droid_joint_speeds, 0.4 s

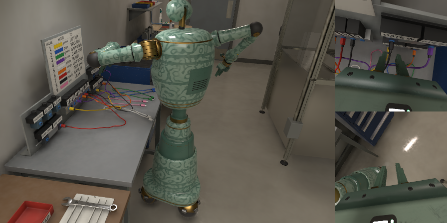R joints 65 146 -120 138 86 -14 -14, 106 -483 152, 49 0 -87, 1 -100 0, 26. L joints 70 56 -73 111 86 -115 131, 498 335 200, 36 32 -88, 65 -76 -1, 26. Torso joints 421. Base. Camera -1145 1042 827, 68 -56 -47, -61 -79 5

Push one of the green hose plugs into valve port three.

[0.00, 0.00, 0.00, 0.00, 0.00, 0.00, 0.00, 0.77, -0.05, 0.15, 0.18, 0.37, 0.38, 0.33, -1.26, 0.77, 0.000, 0.000, 0.000, 0.000]
